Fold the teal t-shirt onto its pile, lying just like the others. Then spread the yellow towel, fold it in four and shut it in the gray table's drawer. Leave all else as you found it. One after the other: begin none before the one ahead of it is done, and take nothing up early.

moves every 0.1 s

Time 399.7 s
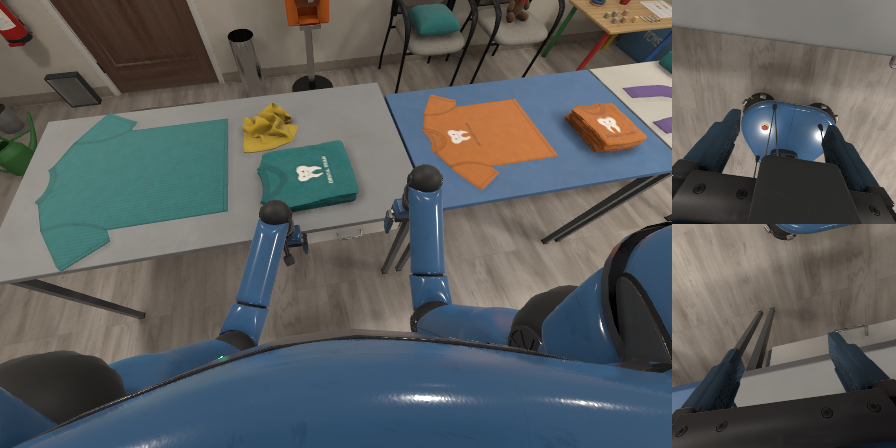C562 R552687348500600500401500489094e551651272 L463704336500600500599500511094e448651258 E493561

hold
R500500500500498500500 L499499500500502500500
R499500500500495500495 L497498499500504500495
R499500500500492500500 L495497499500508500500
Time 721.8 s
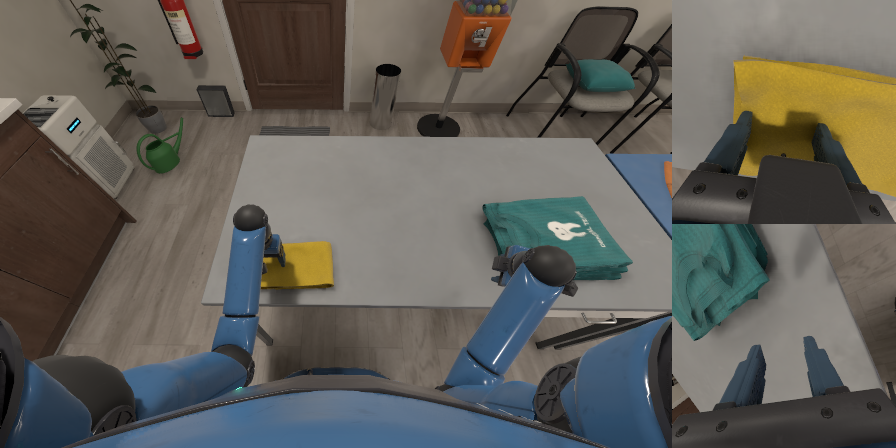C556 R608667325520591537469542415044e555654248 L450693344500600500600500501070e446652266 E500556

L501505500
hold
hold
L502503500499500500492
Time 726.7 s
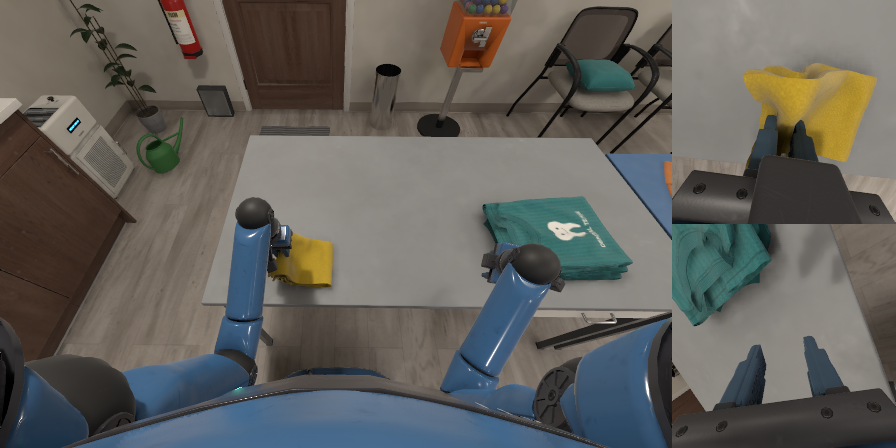C556 R601667329520589541473545415044e554654246 L462676345509599514600491500018e448652265 E500556

R477498511504496499500 L507489503505500495500
R476498511504496500500 L507489504505500494500
R476498511504496500500 L506489504505501494500
R476498511504496499500 L506489504505501495500
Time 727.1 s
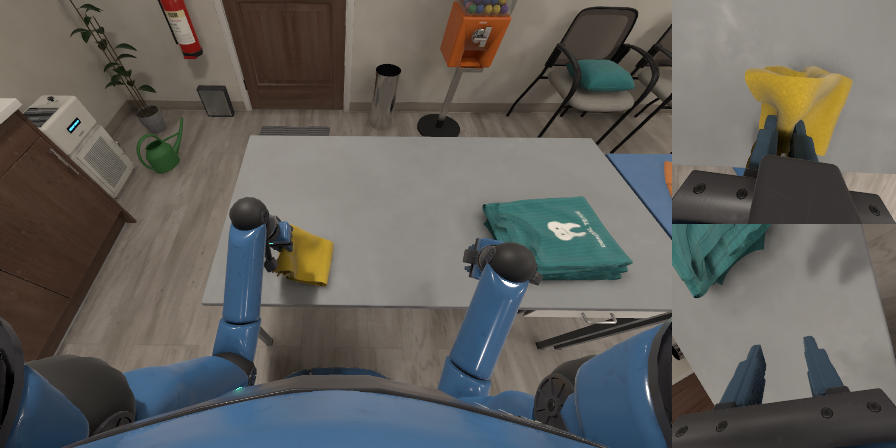C556 R591666334519586547478550416044e552654242 L465671347517596522599483498018e447653264 E500556

R475498511504496499500 L506488504505500495500
R476497511504496499500 L507488503505500494500
R476498511504496500500 L507489503505500494500
R476499511504496500500 L507488504504501495500
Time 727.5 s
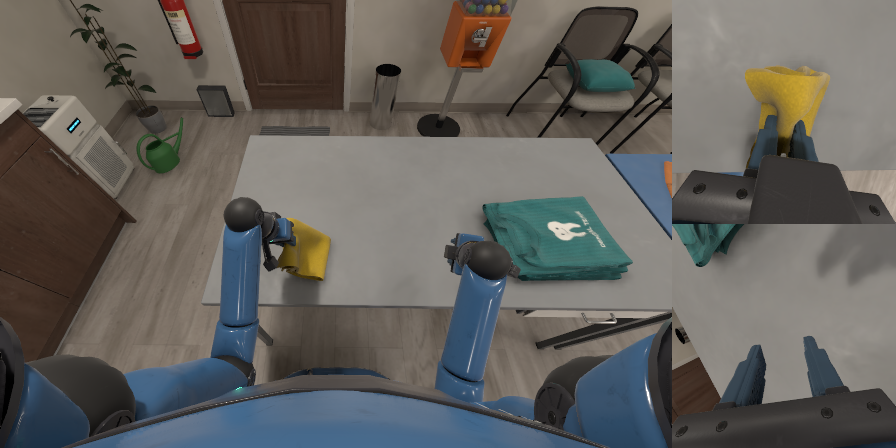C556 R580665339517583553484556419044e552654240 L468666348524593528597476497018e447653263 E500556

R476499512504496500500 L506487505504501495500
R476500512504496500500 L506487508503501495500
R476501512505496500500 L507487509501501495500
R476501512506496501500 L507486510500501496500
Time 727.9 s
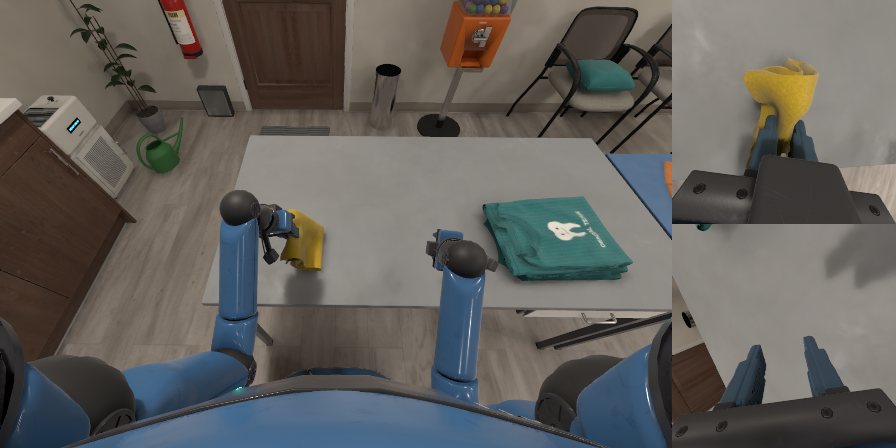C556 R569665344514579560489561422044e552654238 L471661352531590531595469495018e447652266 E500556

R476501512506496501500 L507485510501501496500
R476502512505496501500 L508486509501501495500
R476502512505495501500 L507486509501501495500
R476501512506495500500 L507486509501501495500
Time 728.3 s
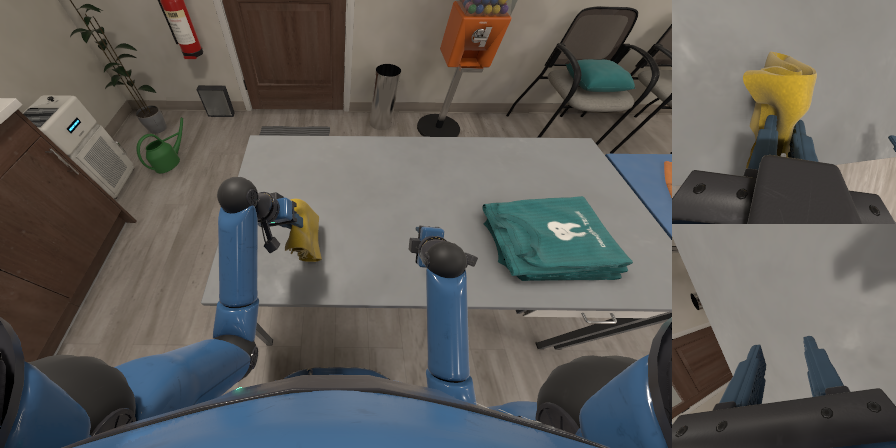C556 R558666350509574567493568427044e553654237 L474654356537587531593463493018e447651273 E500556

R476501512506496500500 L507486509501501496500
R475501512505496501500 L507485510501501496500
R476501512505496501500 L507486509500501495500
R478502511505496501500 L506487508500501495500
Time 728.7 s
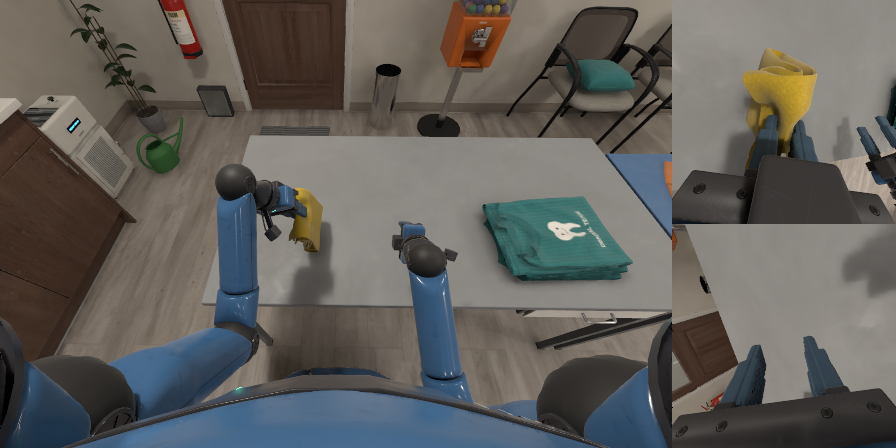C556 R547667356504568573497573432044e554654238 L477648360543585531590457491018e448648279 E500556

R481501509505497501500 L505488507501501496500
R485500507504498500500 L504490506
R489500505502498500500 L504493504500500498500
R494500503
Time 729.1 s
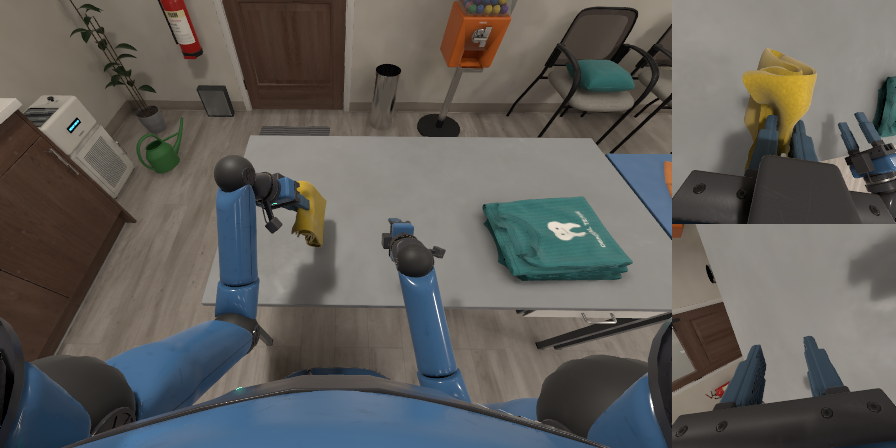C556 R541667359502565576499576435044e554654239 L479645362546583531588454491018e448647283 E500556

hold
hold
hold
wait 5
B500499500
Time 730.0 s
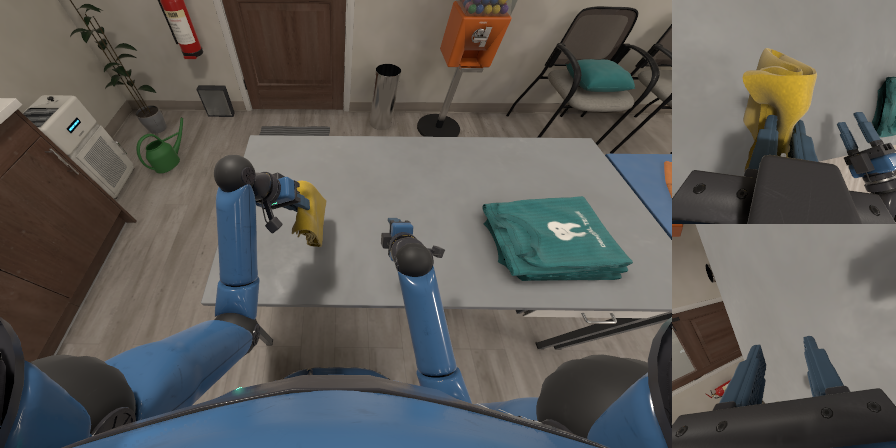C556 R541667359501565576499576435044e554654239 L479645362546583531588454491018e448647282 E500556

B499497500
B497495500
B496492500
B494488500
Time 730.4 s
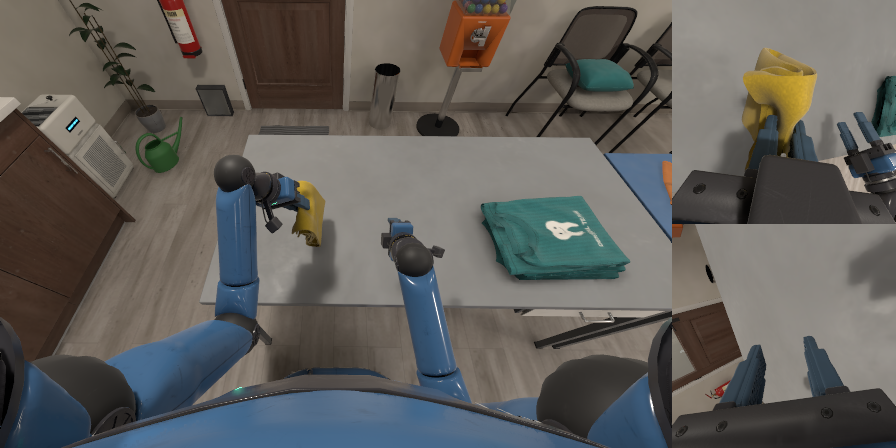C556 R541667359502565576499576435044e555654239 L479645362546583531588454491018e448647282 E500556

B492484500
B491481500
B489479499
B488476499
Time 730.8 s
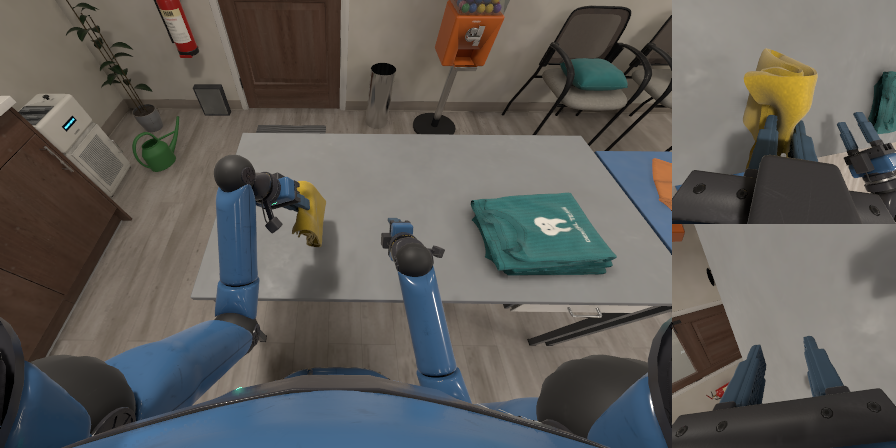C556 R541667359501565576499576435044e554654239 L479645362546583531588454491018e448647282 E500556

B486473500
B485470500
B483468500
B483465500
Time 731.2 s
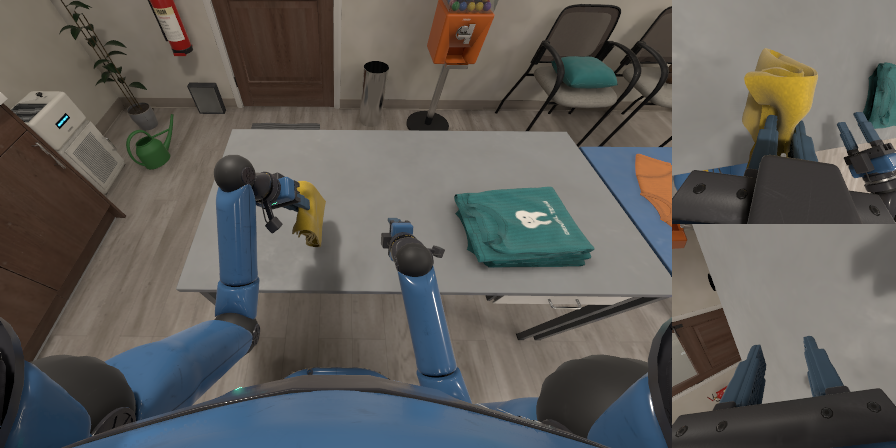C556 R541667359501565576499576435044e554654239 L479645362546583531588454491018e448647282 E500556

B482462499
B480460499
B479459500
B478457500
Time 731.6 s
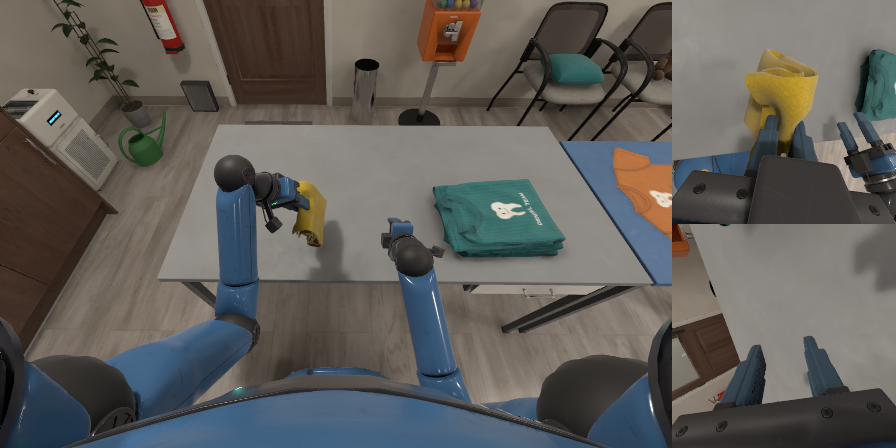C556 R541667359501565576499576435044e554654239 L479645362546583531588454491018e448647282 E500556

B477456499
B476454499
B476453500
B476451500
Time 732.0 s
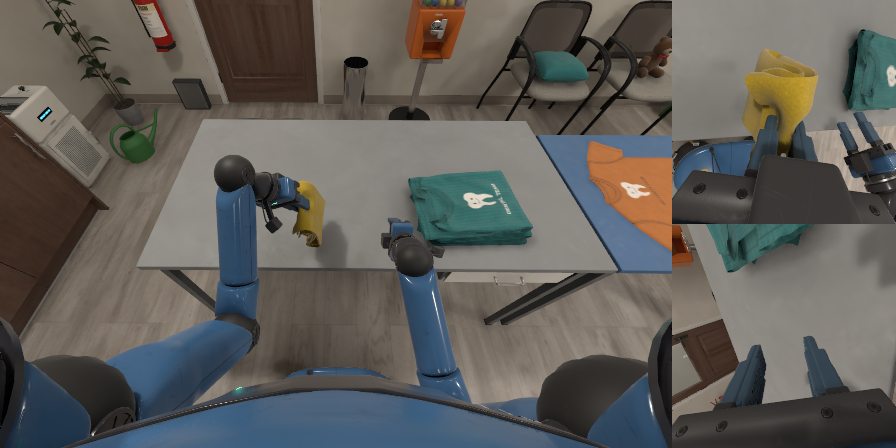C556 R541667359501565576499576435044e554654239 L479645362546583531588454491018e448647283 E500556

B476450499
B475450499
B475450500
B475450500
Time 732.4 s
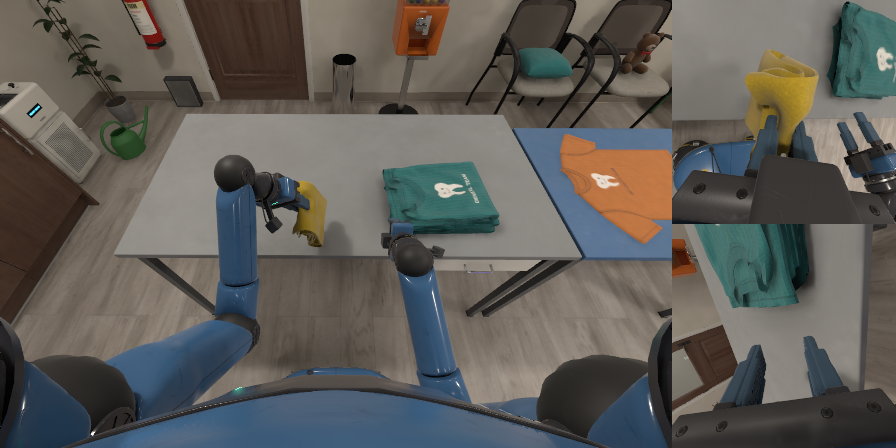C556 R541667359501565576499576435044e554654239 L479645362546583531588454491018e448647282 E500556

B475450499
B474451499
B475451500
B476452500
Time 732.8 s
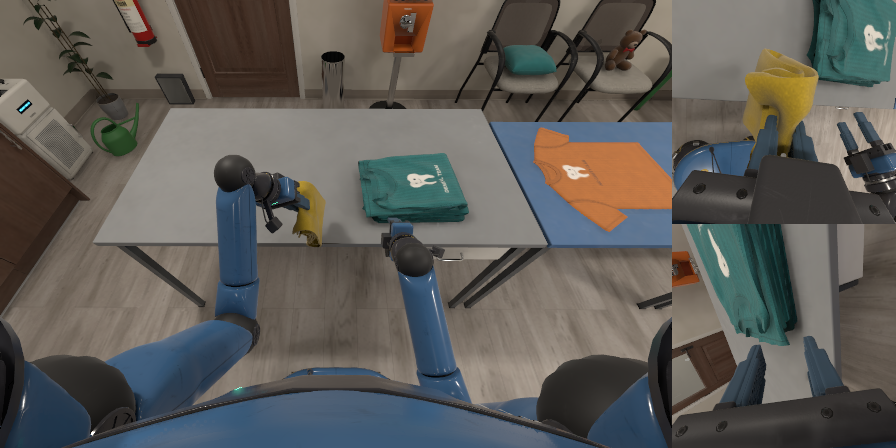C556 R541667359501565576499576435044e554654239 L479645362546583531588454491018e448647283 E500556

B476453499
R500500500 B476454499
B478455500
B479457500
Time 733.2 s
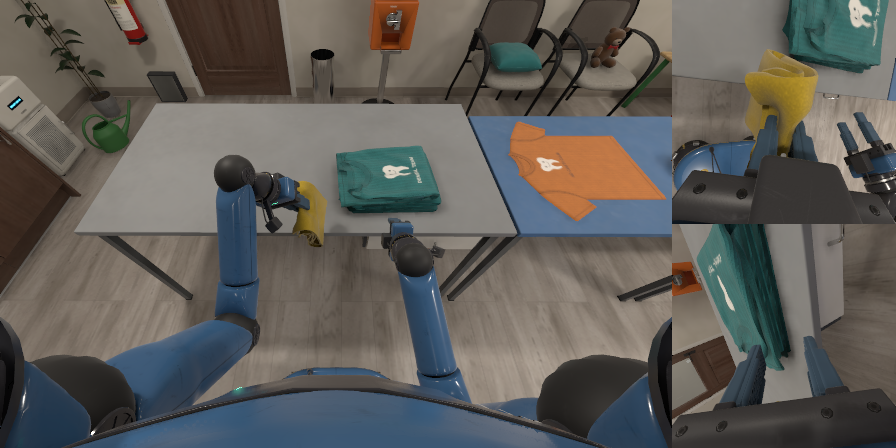C556 R541667359501565576499576435044e554654239 L479645362546583531588454491018e448647283 E500556

B479459500
B480461499
B481463499
B483466500
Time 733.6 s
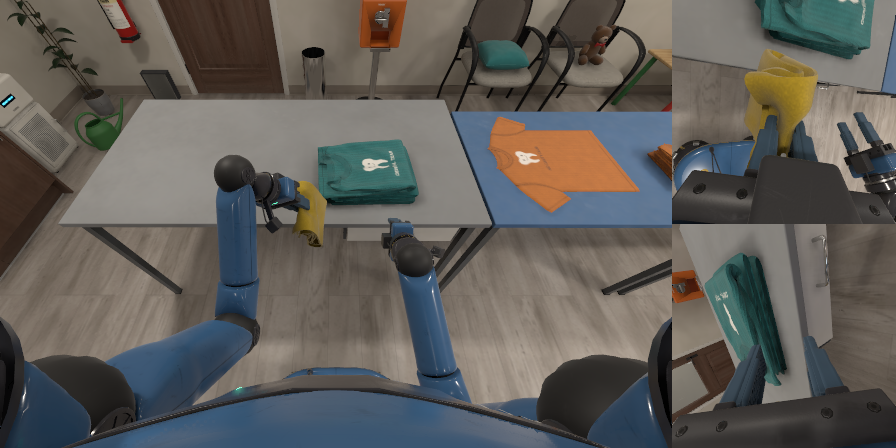C556 R541667359501565576499576435044e554654239 L479645362546583531588454491018e447647283 E500556

B484468500
B485470500
B486473500
B488476500
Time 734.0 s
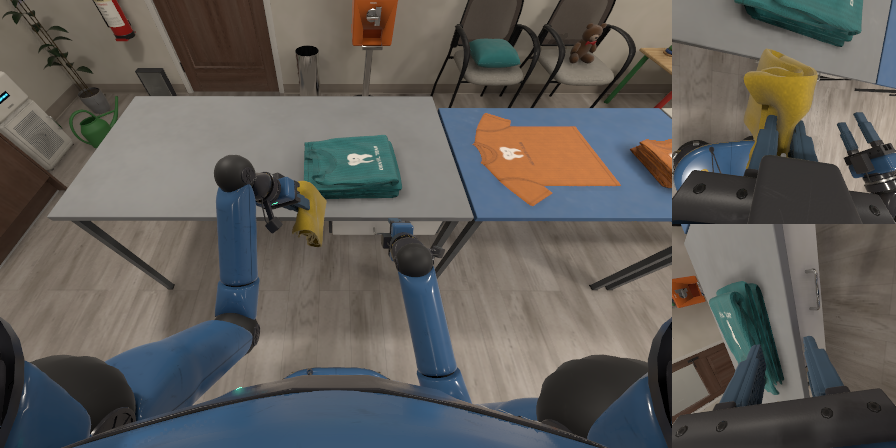C556 R541667359501565576499576435044e554654239 L479645362546583531588454491018e447647283 E500556

B490480499
B491483499
B493486500
B495488500
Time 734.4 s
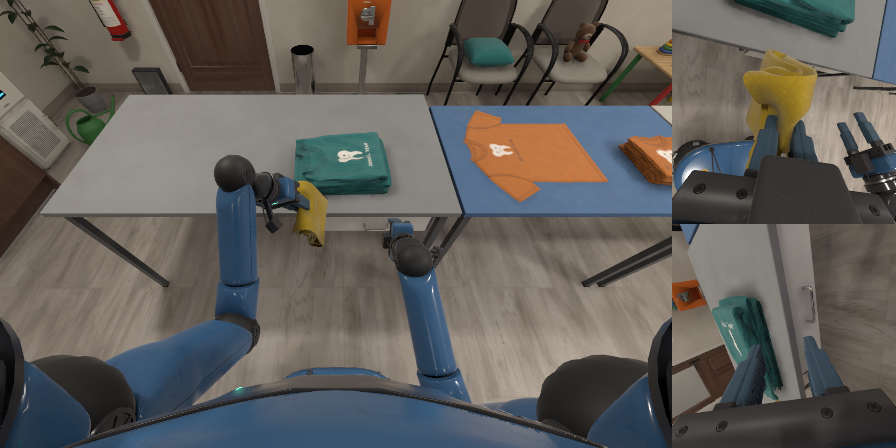C556 R541667359501565576499576435044e554654239 L479645362546583531588454491018e447647283 E500556

B496492500
B497495500
hold
hold
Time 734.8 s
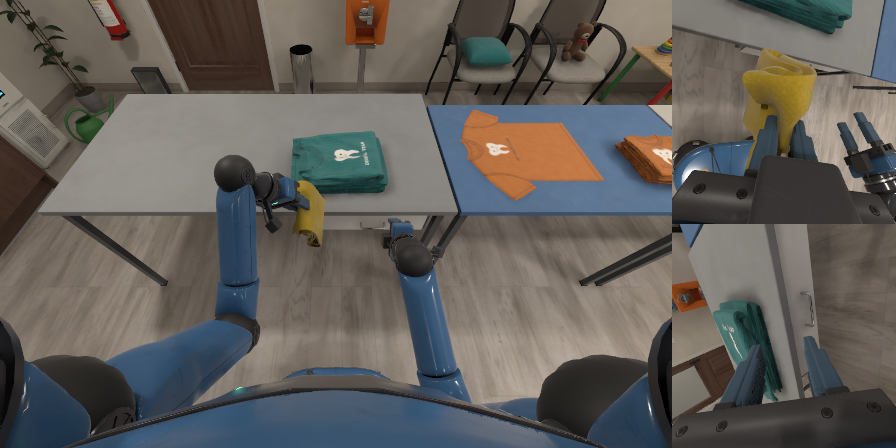C556 R541667359501565576499576435044e554654239 L479645362546583531588454491018e447647283 E500556

hold
hold
hold
hold
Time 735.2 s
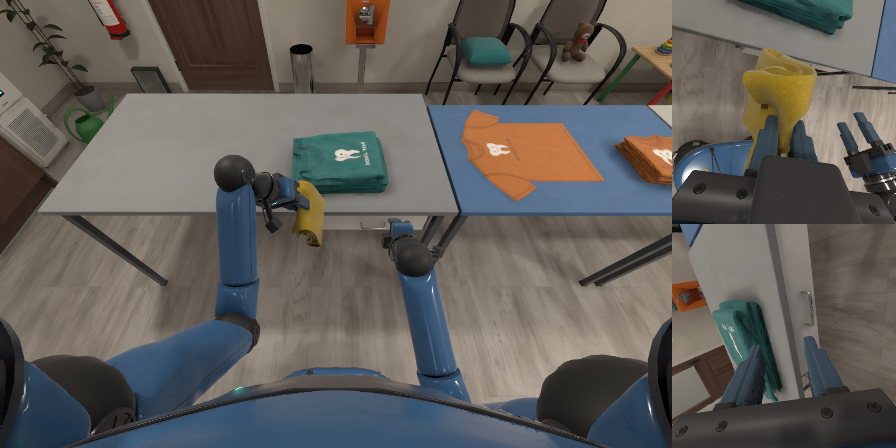C556 R541667359501565576499576435044e554654239 L479645362546583531588454491018e448647282 E500556

hold
hold
hold
hold
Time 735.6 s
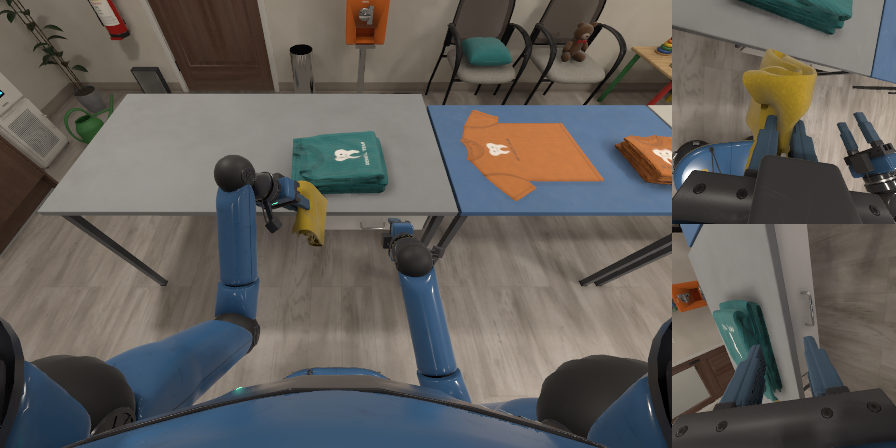C556 R541667359501565576499576435044e554654239 L479645362546583531588454491018e448647283 E500556

hold
hold
hold
hold
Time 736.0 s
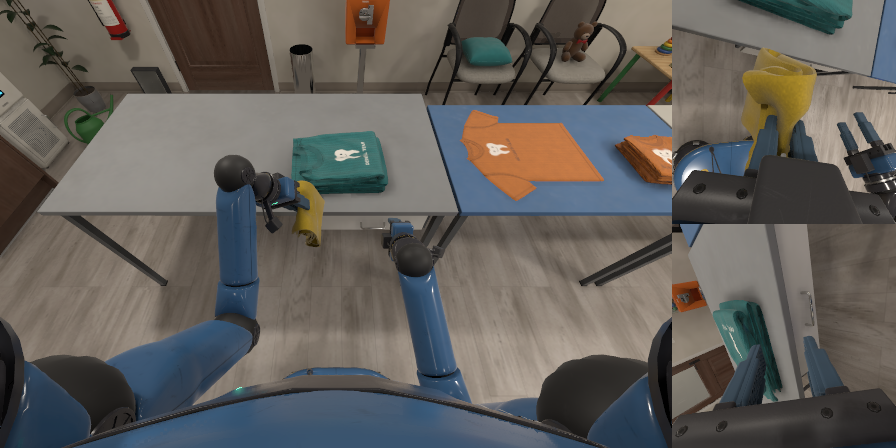C556 R541667359501565576499576435044e554654239 L479645362546583531588454491018e448647283 E500556

hold
hold
hold
hold
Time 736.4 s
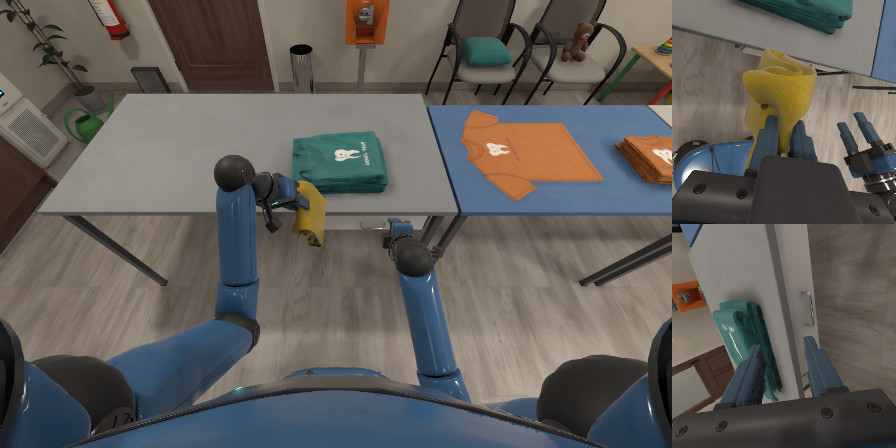C556 R541667359501565576499576435044e554654239 L479645362546583531588454491018e448647283 E500556

hold
hold
hold
hold
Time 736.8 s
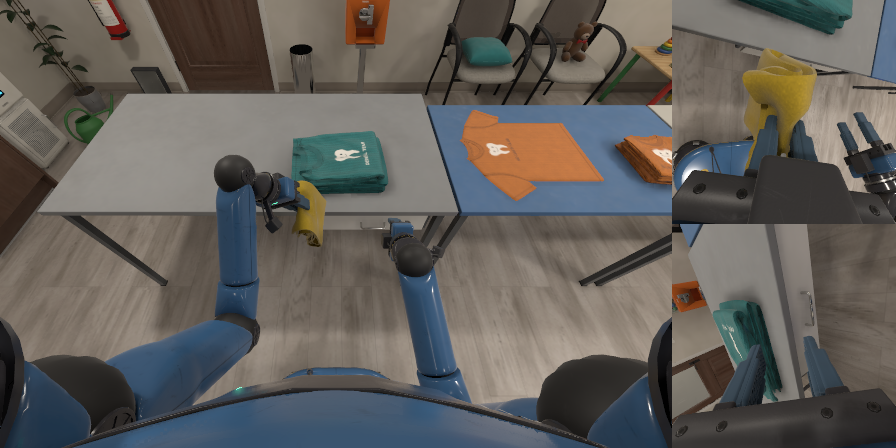C556 R541667359501565576499576435044e554654239 L479645362546583531588454491018e448647283 E500556

hold
hold
R500503500e500504500 L500503500e500504500
R500511500e500511500 L500511500e500511500
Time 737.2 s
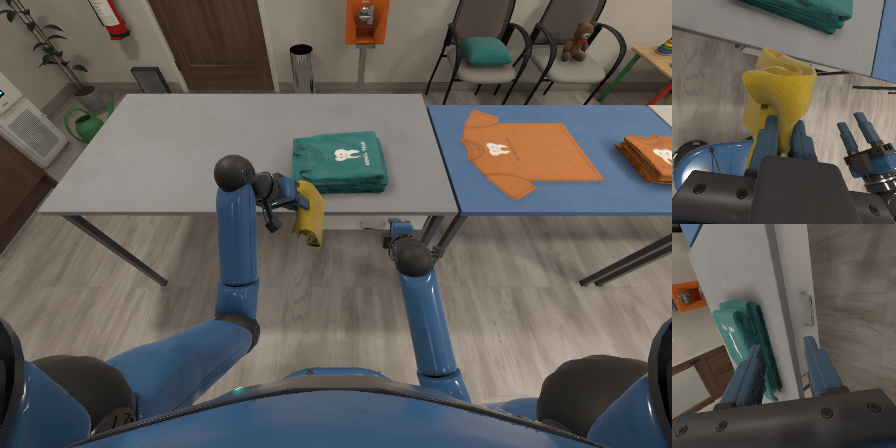C556 R541667359501565576499576435044e554654239 L479645362546583531588454491018e448647283 E500556

R500519500e500518499 L500519500e500518499
R500524500e500520499 L500523500e500521498
R500524500e500520498 L500524500e500521497
R500521500e500520499 L500521500e500520499
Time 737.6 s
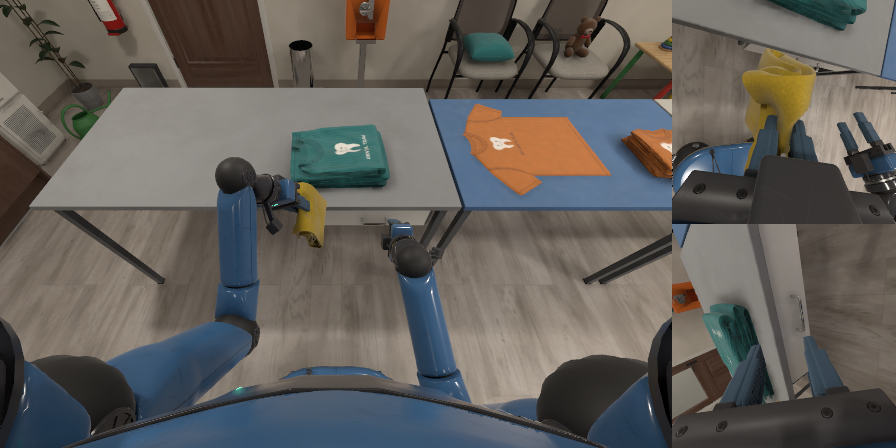C556 R541669359501565576499576435044e554654239 L479647362546583531588454491018e448647281 E500556

R500515499e500520501 L500515499e500519502
R500508500e500516502 L500507499e500514504
hold
R500499500 L500499500
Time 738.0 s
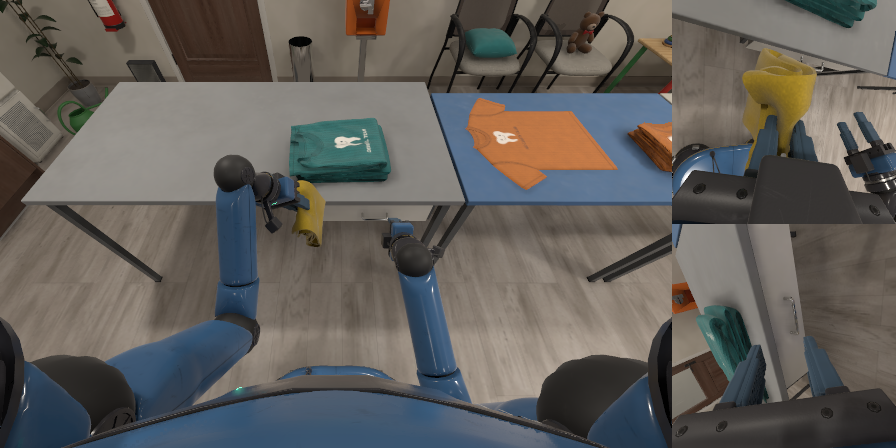C556 R541667359501565576499576435044e554654239 L479644362546583531588454491018e448647283 E500556

hold
hold
hold
hold
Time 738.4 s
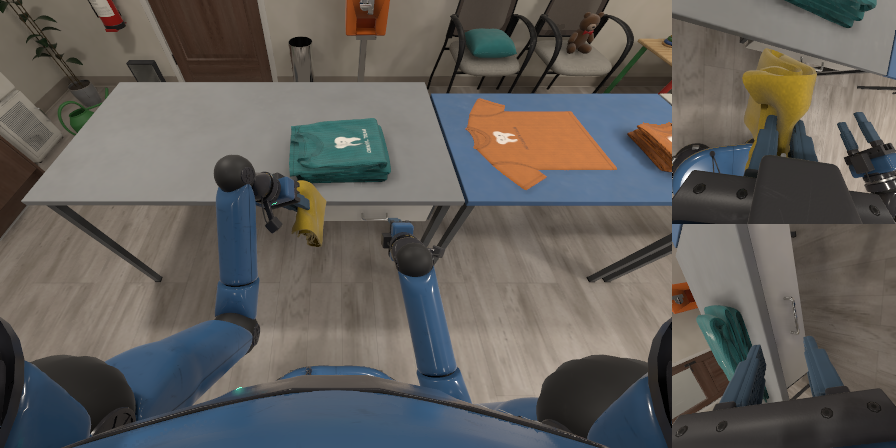C556 R541667359501565576499576435044e554654239 L479645362546583531588454491018e448647283 E500556

hold
hold
R499503501501500500500 L499500500
R499508503503500500500 L498499500
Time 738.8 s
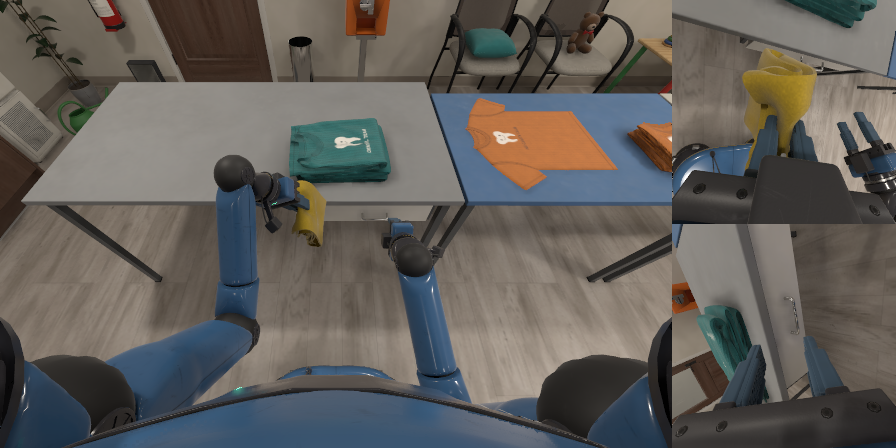C556 R541668359501564577499577436044e554654239 L479645362546583531588454491018e448647283 E500556

R498512505504500500500 L497499500
R498515506505500500497 L497499501
R497518507506500500500 L496500501
R497520508507500500500 L495500501
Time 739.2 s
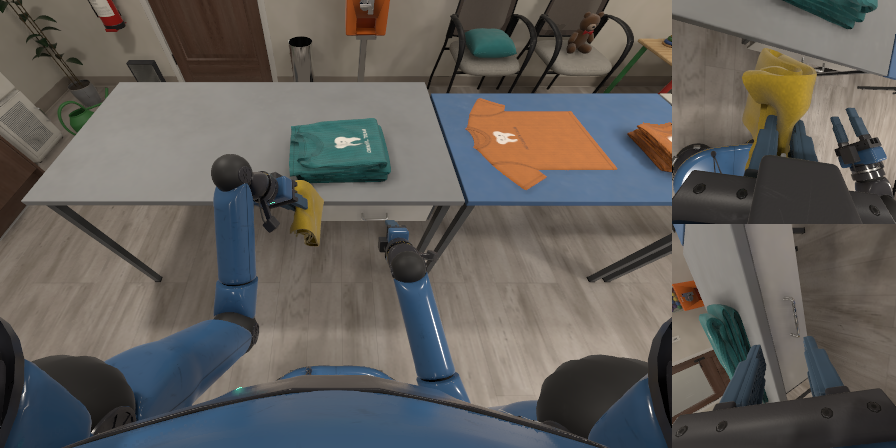C556 R540674362502558581499581442044e555654237 L477645363546583531588454491018e447647283 E500556

R497520508507500500500 L495500501
R497520508507500500497 L496499501
R496520508507499500500 L496499500
R497521508507499500500 L495500500
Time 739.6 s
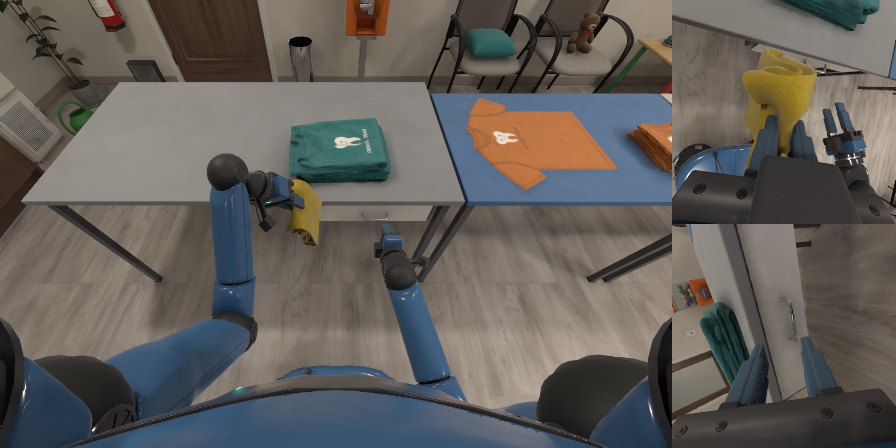C556 R539684366501549587500587451038e555654236 L475645363546583531588454491018e446647283 E500556

R497520508507500500500 L495500501
R497520508507500500496 L495500501
R497519509507500500500 L495499501
R497517511507500500500 L495499501
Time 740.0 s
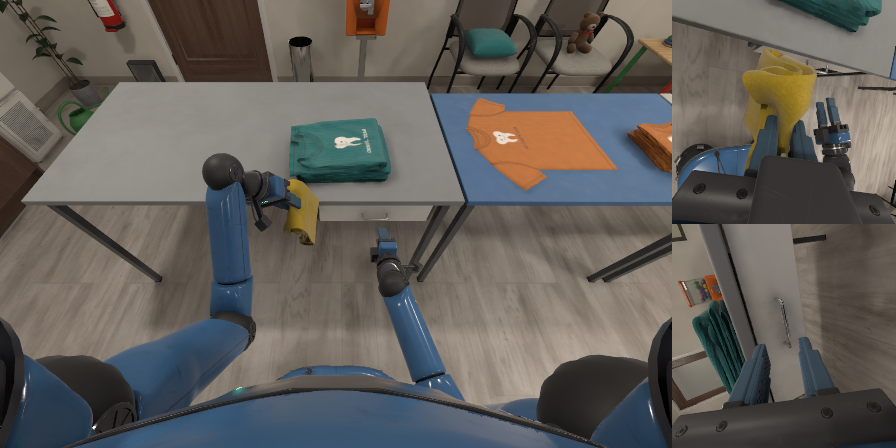C556 R538693370501539592500592461034e555654239 L473645364546583531588454491018e445646283 E500556

R497515515506500500500 L494499501
R498514517505500500496 L492500501
R499511518505500500500 L492500501
R499510517504500500500 L493499501
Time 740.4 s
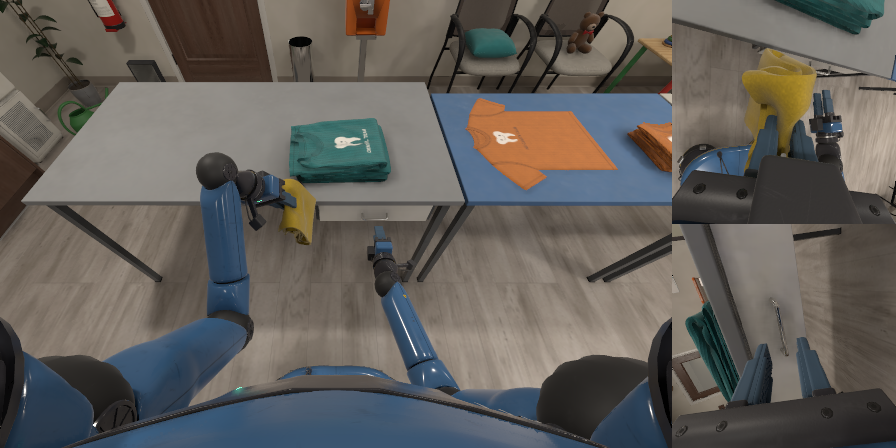C556 R537699377501531595500595469030e553654248 L470645364546583531588454491018e444646284 E500556

R499510516504500500500 L494499501
R499510515504500500500 L494500501
R499508513504500501500 L494500501
R499505510 L496499501
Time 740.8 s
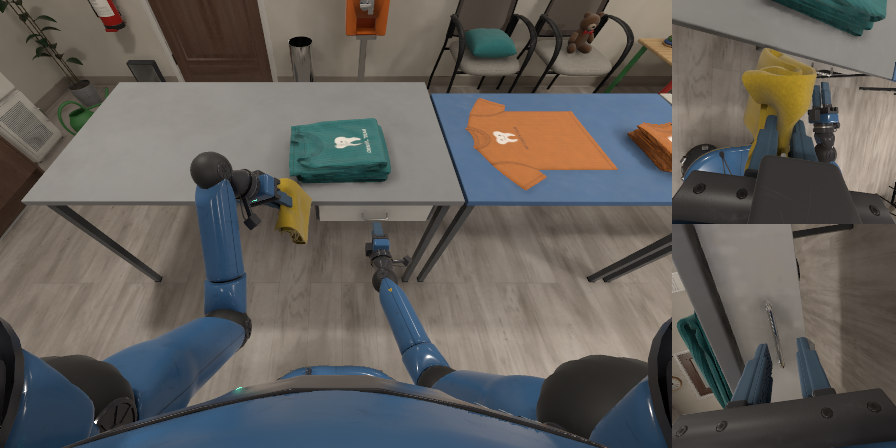C556 R536704384501525597500597475030e551654257 L467645365546583531588454491018e443646284 E500556

R499503506501500500500 L498499501
hold
hold
hold
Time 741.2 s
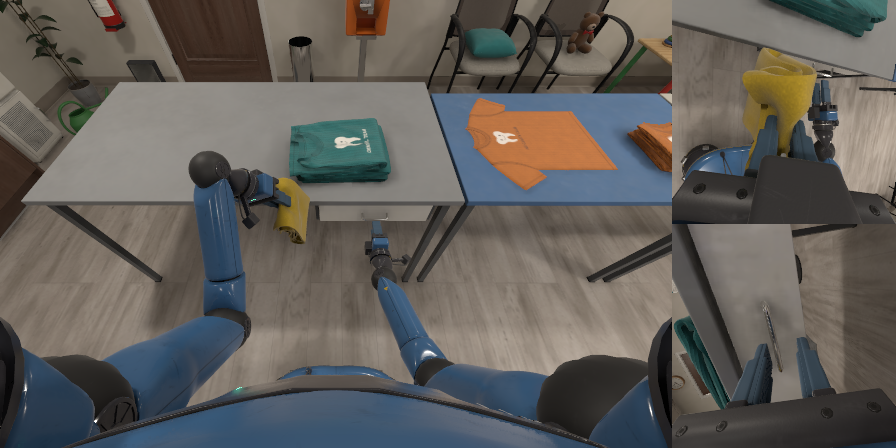C556 R536704385501525597500597475030e550653259 L466645365546583531588454491018e443646285 E500556

hold
hold
R499500500 L499500499
hold
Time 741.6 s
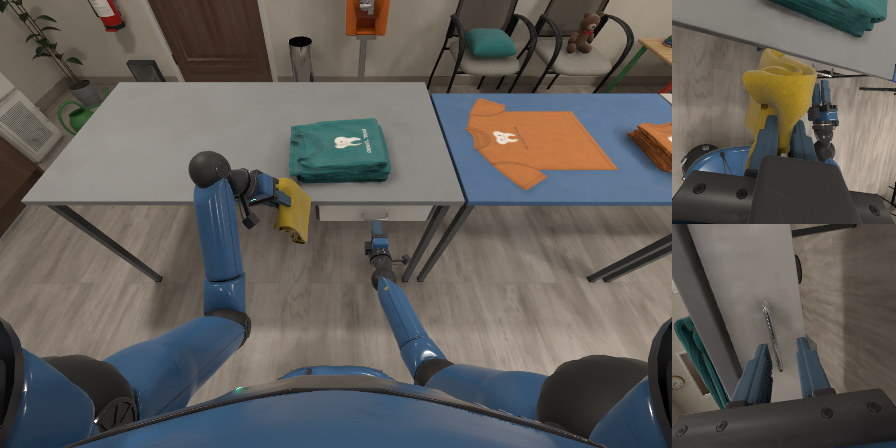C556 R536705385501525597500597475030e550653259 L466645365546583531588454491018e443646284 E500556

hold
L500499500
hold
hold
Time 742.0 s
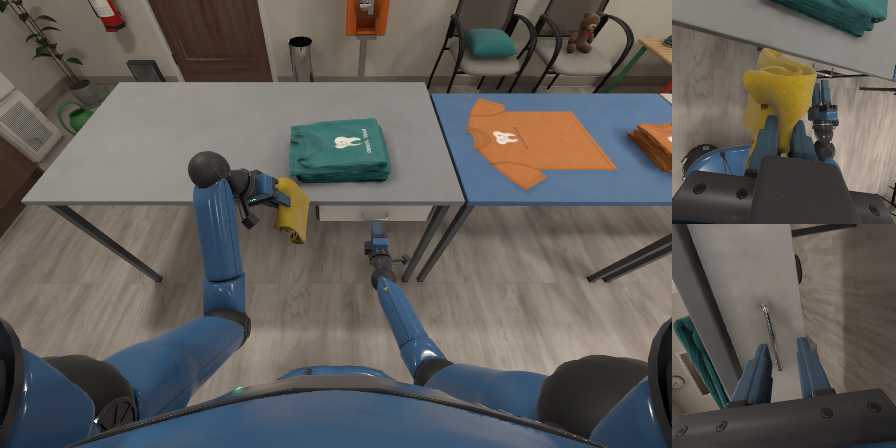C556 R536705385501525597500597475030e550653259 L466645365546583531588454491018e443646284 E500556

hold
hold
R500499502
R500499505
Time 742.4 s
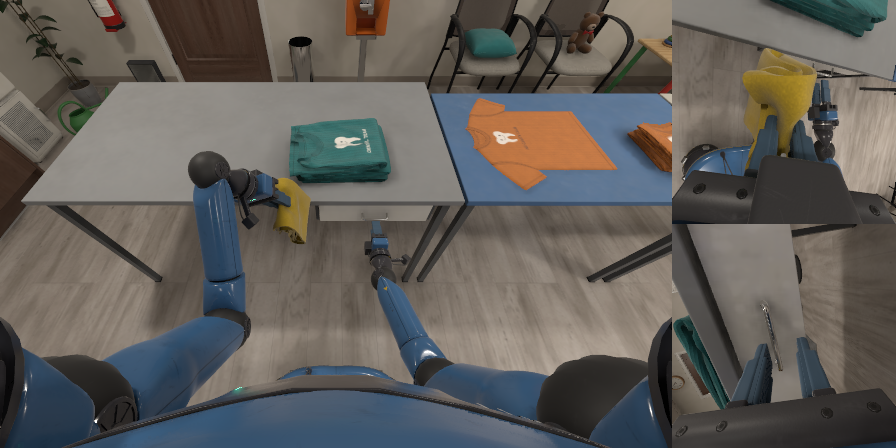C556 R536704386501525597500597475030e550653259 L466645365546583531588454491018e443646284 E500556

R500500509
R500500511
R500498513
R500499514
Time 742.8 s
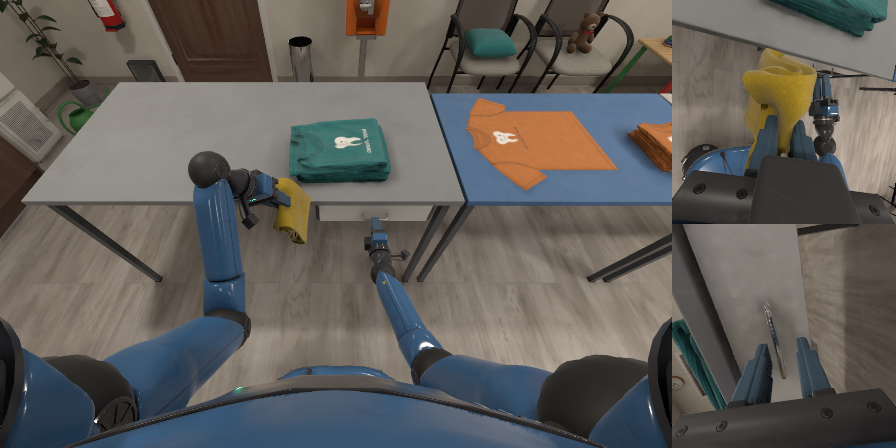C556 R536704390501525597500597475030e549652264 L466645365546583531588454491018e443646284 E500556

R500499514
R500499512
R500499509
R500500506
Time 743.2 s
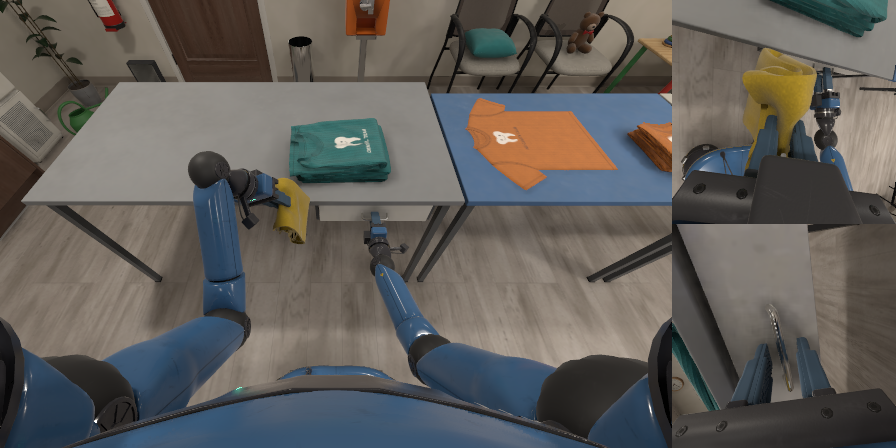C556 R536704396501525597500597475030e548651270 L466645365546583531588454491018e443646284 E500556

R500500503
hold
hold
R500499500501500500491
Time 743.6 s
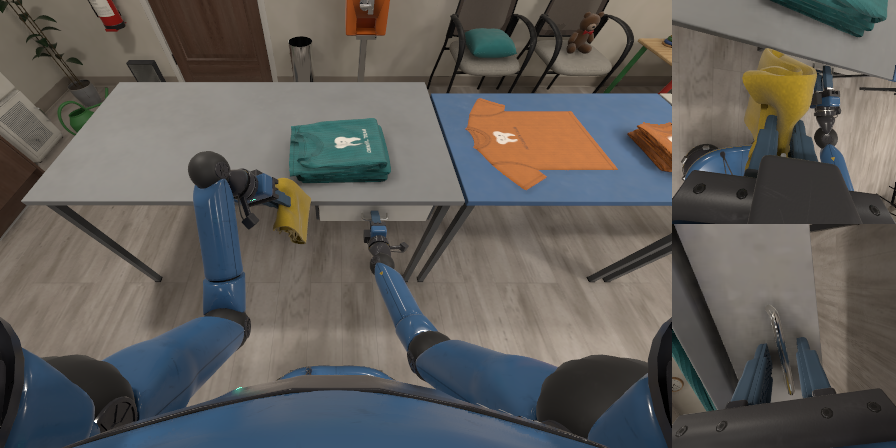C556 R536704397501525597500597475030e548650271 L466645365546583531588454491018e443646284 E500556

hold
hold
hold
R500500499500500500493
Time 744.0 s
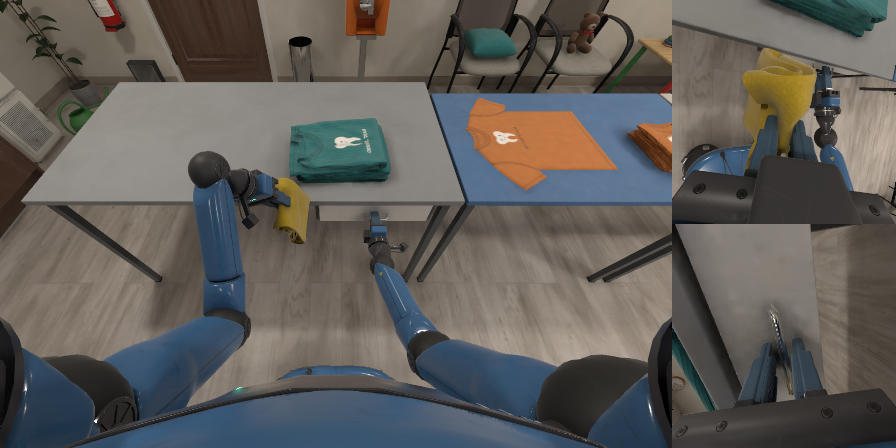C556 R536704397501524597500597476021e548650271 L466645365546583531588454491018e443646284 E500556

hold
R500500500500500500495
hold
hold
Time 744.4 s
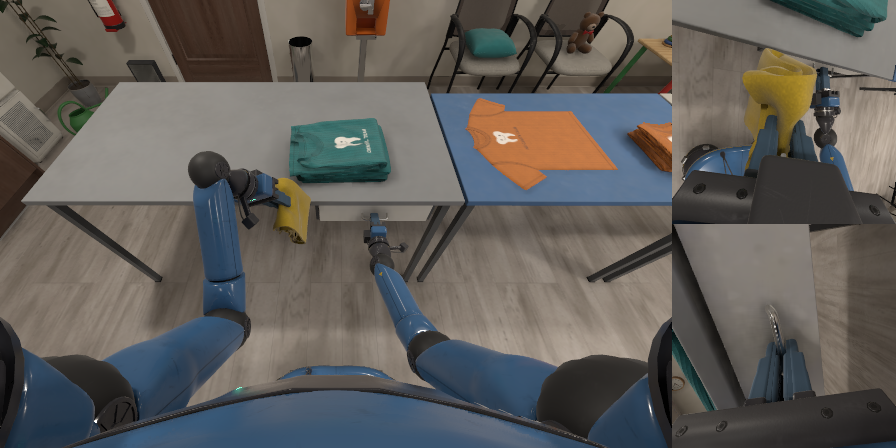C556 R536704397501524597500597476008e548650271 L466645365546583531588454491018e443646284 E500556

R500499500500500500495
hold
hold
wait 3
R500498501
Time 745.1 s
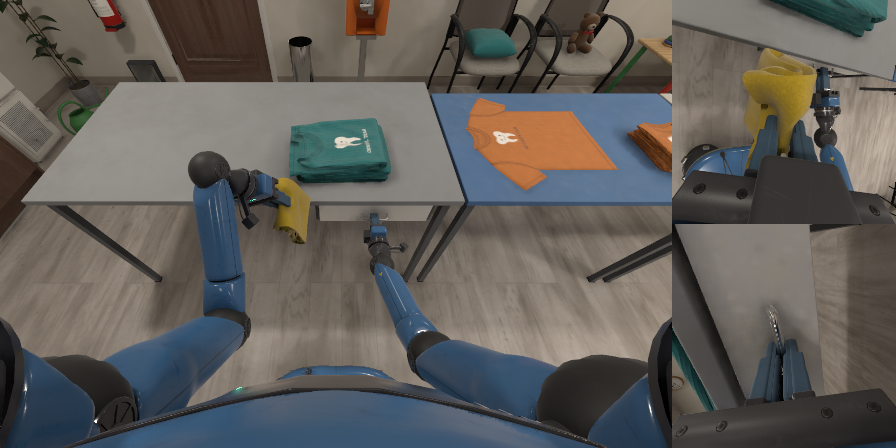C556 R536704397501524597500597476008e548650271 L466645365546583531588454491018e443646284 E500556

hold
hold
R500498498 L500499500
R500498494 L500498500
